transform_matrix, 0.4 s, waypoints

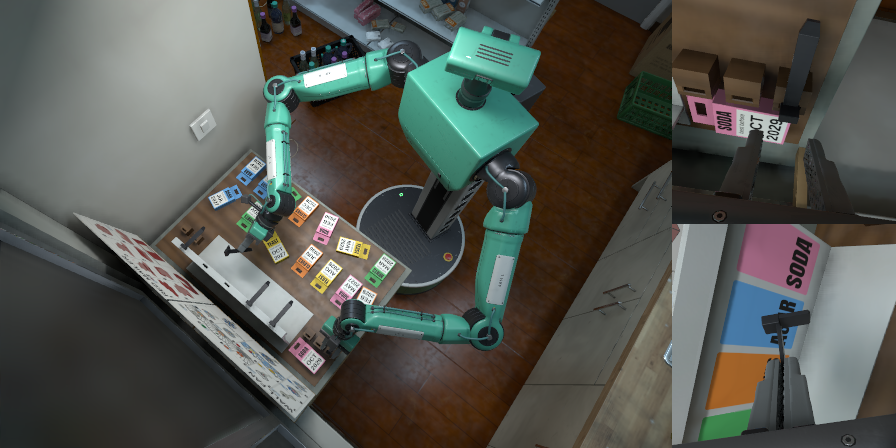R 772 -94 176, 79 6 -61, -46 -60 -65, 2. L 697 320 91, 47 16 -87, -32 95 0, 34. Base. Camera 745 407 1441, -20 -30 -93, -85 53 1
right matrix: 0.410 -0.457 0.790 0.772 -0.795 -0.603 0.064 -0.094 0.447 -0.654 -0.610 0.176; gripper: 0.002
left matrix: -0.820 -0.322 0.473 0.697 -0.281 0.947 0.158 0.320 -0.499 -0.004 -0.867 0.091; gripper: 0.034
base: 0.000 0.000 0.000

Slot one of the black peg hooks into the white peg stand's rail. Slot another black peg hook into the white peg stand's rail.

right matrix: 0.591 -0.205 0.780 0.792 -0.774 -0.417 0.476 -0.089 0.228 -0.885 -0.405 0.234; gripper: 0.000
left matrix: -0.820 -0.322 0.473 0.697 -0.281 0.947 0.158 0.320 -0.499 -0.003 -0.867 0.091
